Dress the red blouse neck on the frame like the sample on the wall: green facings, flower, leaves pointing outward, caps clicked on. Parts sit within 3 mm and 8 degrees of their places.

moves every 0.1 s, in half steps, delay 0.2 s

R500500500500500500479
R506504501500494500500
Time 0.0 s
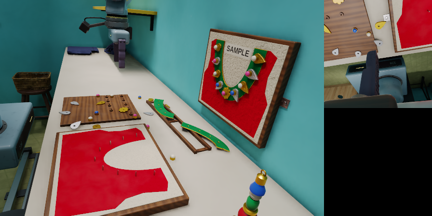C524 R468537416500600499536499407072e397451392

R516512500498482500500
R533526499496464499500
R549538499496446497500
R561548499494434497500
R567552500492428497500
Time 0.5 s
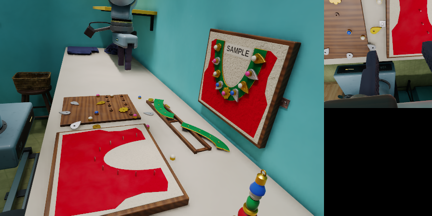C524 R474542416501600497558497419051e404454393

R569552500492424499500
R569552498492424501500
R571554498492424501500
R571554500490424501500
R571554498490424501500
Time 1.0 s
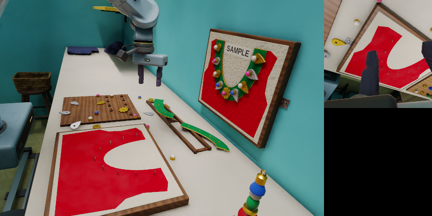C524 R492557416504600492597494475051e424465393

R571554498490422503500
R571554498489424504500
R569552500489426504500
R571552498487426504500
R569552498487426504500
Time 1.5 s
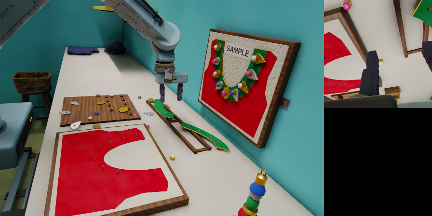C524 R511571415508599486589499545051e441481392

R567552500487426506500
R563548499487432506500
R553538500489444506500
R536528499493460505500
R520514499498478502500
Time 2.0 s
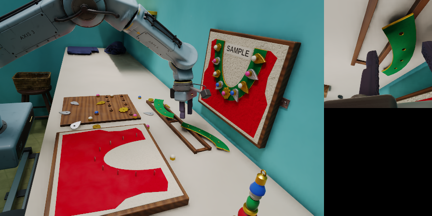C524 R528584415512598481544512589051e454499394

hold
hold
hold
R498510502498502500500
R495518503498502502500
R496524501
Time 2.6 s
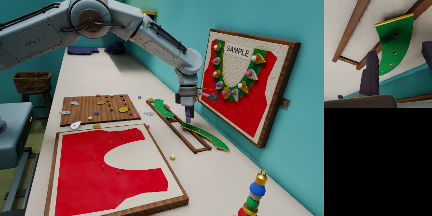C524 R531586415513597481536513593051e456503394

R498522498
R500520498
R500514500
R500506500
R500502500
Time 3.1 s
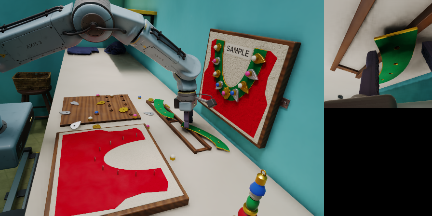C524 R530592415512597480536515592051e457505395

R500500500500500500487
hold
hold
hold
hold
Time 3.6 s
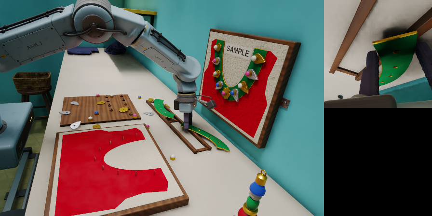C524 R530593415512597480536515592044e457505395

hold
R502492502500500500490
R502484502
R499466504500502500500
R498452502500506500500
R491452493504522499500
R479466479506540499500
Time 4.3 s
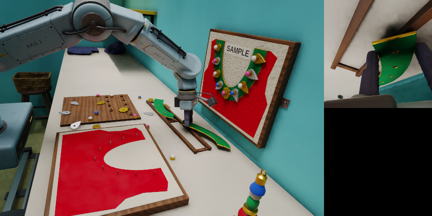C524 R530587416511597480537515592043e455502395

R467482463508558499500
R460494454508570499500
R459500449506576501500e487474468
R457500449506580501500
R457500449504580501500
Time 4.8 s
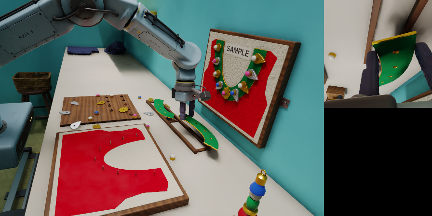C524 R523581407504598482576509565043e451494389

R457500449502578502500
R457500449499578504500
R457500449497578504500
R457500449493578503500
R459500449493578503500
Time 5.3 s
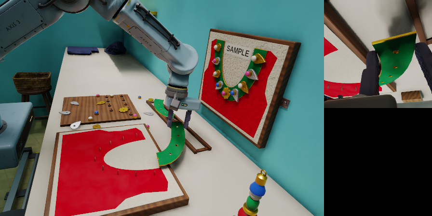C524 R511581393491599486600509496043e447487383

R459500451492578503500
R457500451489576504500
R457500451489576506500
R459500449487576506500
R462502454487568506500
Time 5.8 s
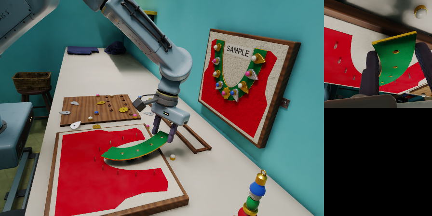C524 R499581380479597489572508431043e443482381

R467506463487558506500
R479510475491538505500
R488512486495520503500
R495508495498508502500
hold
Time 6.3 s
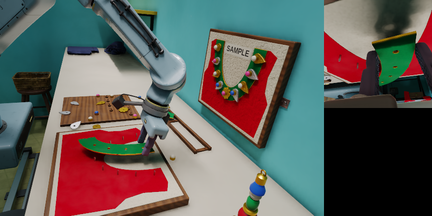C524 R491582370470595493527501404043e442482380

hold
hold
R510500487
R520502473
R533504452498500500500
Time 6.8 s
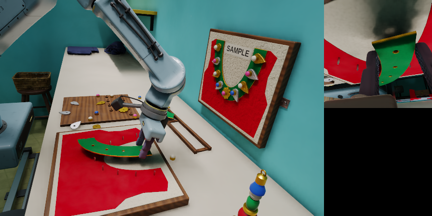C524 R491583369470595493525501403043e443483380

R541504439
R538504445498500498500
R526504463
R513502484
hold
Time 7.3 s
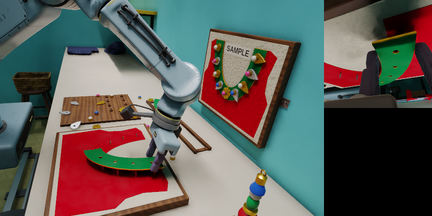C524 R500584357470595492525499403043e448490374

hold
hold
R500500500
R498504500500500502500
R498508500
R500510500
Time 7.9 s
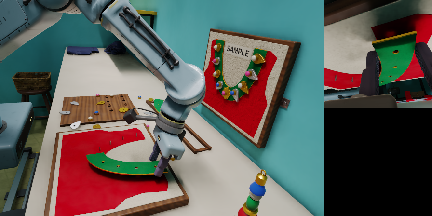C524 R501585355470595491525499403043e448491373

R500510500
R500510500
R500510500
R500512500
R500510500
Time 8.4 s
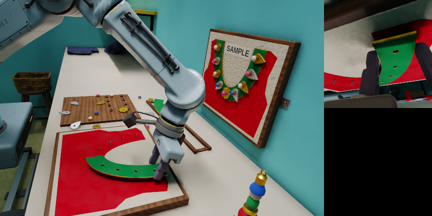C524 R501587355470595491526499403043e449492373

R500508500
hold
R500502500
hold
hold
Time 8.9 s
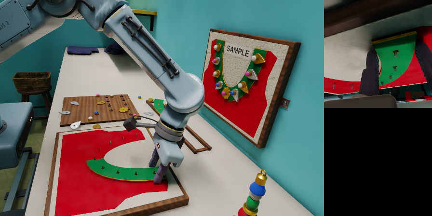C524 R501589355470595491525499403043e450493373

R500500500500500500510
R500500500500500500505
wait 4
R500494502
R499486504
R502478516498506500500
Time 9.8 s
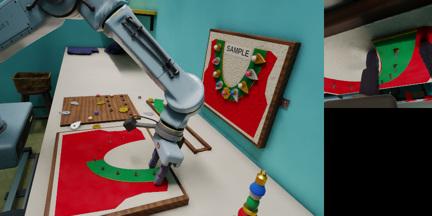C524 R501589355470595491525499403048e450493373

R503474535496514497500
R507480562495524493500
R508488584493534491500
R509494600492542489500
R509498604492544489500
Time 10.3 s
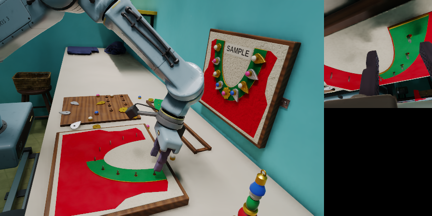C524 R502584365472596492512495401048e448489381

R510500609492546489500
R513500607494546489500
R511500607494544489500
R511500605496544489500
R511502607496546489500
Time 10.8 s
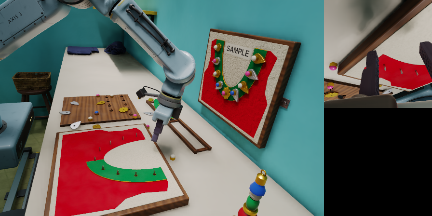C524 R504583394480598495470489405048e446487399

R511500605496546489500
R511500607497546490500
R511500607499546490500
R511502607499546492500
R511500607499546492500
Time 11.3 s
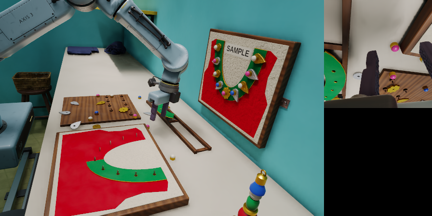C524 R507583423489599497432490427048e443490418

R511502605499546490500
R511502601501544490500
R510510584501538494500
R507516564501528496500
R505520537501516496500
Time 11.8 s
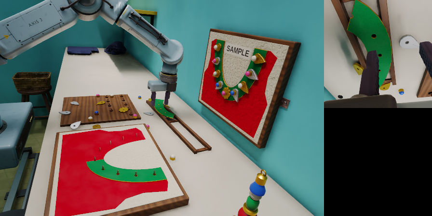C524 R510584451497600500408497461048e440498434

R502516516
R502510502502502498500
hold
R500500500500500500500
hold
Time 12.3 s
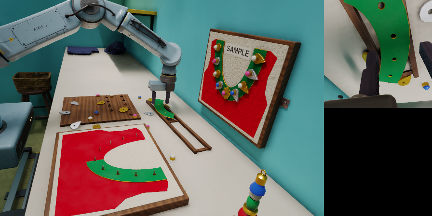C524 R511588458500600500404500472048e440501438

hold
R500508498
R500518498
R500524500
R500524500
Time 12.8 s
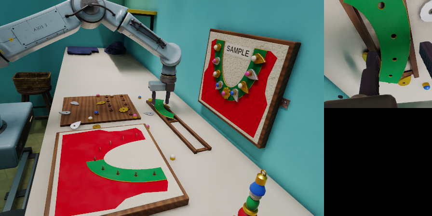C524 R511589458500600500404500472048e440502438

R500518500
R500512500
R498506500
hold
hold
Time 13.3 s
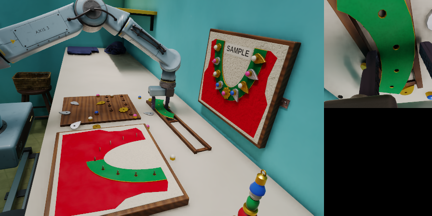C524 R511594458500600500404500471048e441504438

R500502500500500500488
hold
hold
hold
hold
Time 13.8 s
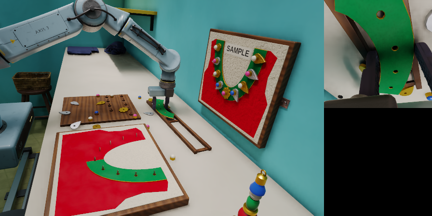C524 R510594458500600500404500471042e441504438

hold
R502494500500502500490
R500484500
R497466493500502500500
R491456480500506500500
R480462455500516500500
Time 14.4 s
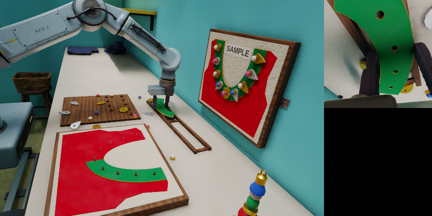C524 R510590458500600500404500473042e440502438

R468476429500526500500
R459490411500532500500
R454498400500536500500
R453500394500538500500
R453500392500538500500
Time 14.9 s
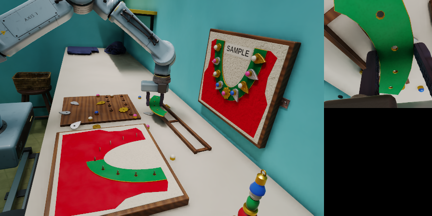C524 R502585438500600501400500497042e434487431

R453500394500538502500
R453500396500538502500e488466456
R454500398500538500500e491468454
R455500396500538500500
R453500396500538500500
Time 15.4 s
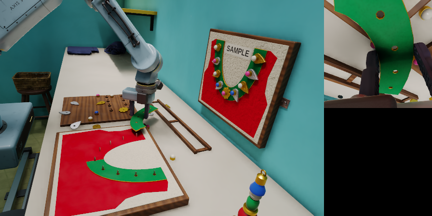C524 R489584409501600501405501532042e430476420

R453502396500538500500
R454500398500538500500
R459502407500534502500
R471502433500524502500
R482504459500514500500
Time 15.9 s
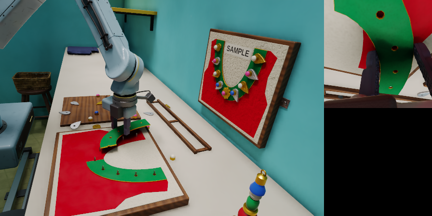C524 R477584382501600501422501563042e429471408

R491502480500508500500
hold
hold
hold
hold
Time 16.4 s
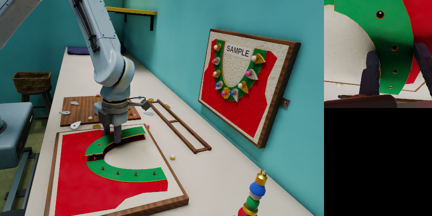C524 R474585377501600501427500568042e429471405

R502504502
R502508502498498500500
R502510500
R500512502
R500512500
R500510500
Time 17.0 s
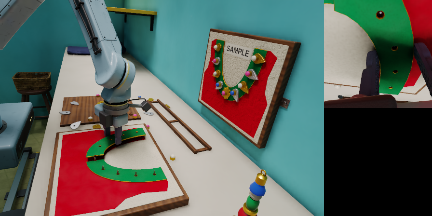C524 R474587377501600500426501568042e430472405

R500510500
R500510500
hold
hold
hold
